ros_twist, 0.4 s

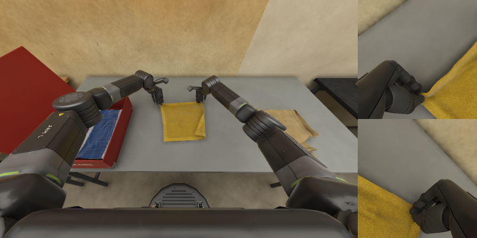R 663 -133 24, -9 -1 -100, 99 12 -9, 0, tips 14 46 122, 21 52 126, 2 58 126, -13 55 123, -29 56 111. L 632 116 42, -28 -16 -95, -96 10 27, 0, tips 15 -43 124, 21 -51 126, 4 -49 126, -13 -47 122, -28 -49 109. Base. Head 0 52. Camera 81 0 600, 60 0 -80, 0 -100 0

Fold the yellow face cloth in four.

right_twist: {linear: {x: 0.006, y: -0.001, z: 0.014}, angular: {x: 0.00, y: -0.04, z: 0.00}}
right_gripper: {position: 0.054}
right_thumb: {thumb_x: -0.002, thumb_y: -0.059, thumb_z: 0.005}
right_index: {index_x: -0.003, index_y: 0.065, index_z: -0.009}
right_middle: {middle_x: 0.003, middle_y: 0.048, middle_z: -0.005}
right_ring: {ring_x: 0.003, ring_y: 0.029, ring_z: -0.005}
right_little: {little_x: 0.008, little_y: 0.029, little_z: -0.003}
left_twist: {linear: {x: 0.000, y: 0.000, z: 0.000}, angular: {x: 0.00, y: 0.00, z: 0.00}}
left_gripper: {position: 0.000}
left_thumb: {thumb_x: 0.000, thumb_y: 0.000, thumb_z: 0.000}
left_index: {index_x: 0.000, index_y: 0.000, index_z: 0.000}
left_middle: {middle_x: 0.000, middle_y: 0.000, middle_z: 0.000}
left_ring: {ring_x: 0.000, ring_y: 0.000, ring_z: 0.000}
left_little: {little_x: 0.000, little_y: 0.000, little_z: 0.000}
cmd_vel: {linear: {x: 0.000, y: 0.000}, angular: {z: 0.000}}
head: {pan: 0.00, tilt: 0.00}
